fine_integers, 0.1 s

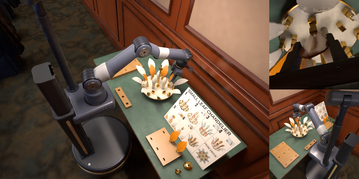R 628 -107 141, -21 13 -97, -52 -85 -1, 48. Base. Camera -55 -752 1096, 31 55 -78, 88 -48 1
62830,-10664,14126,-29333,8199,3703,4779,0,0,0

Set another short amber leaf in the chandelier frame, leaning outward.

62855,-10694,12640,-29369,8210,3592,2981,2,-5,0
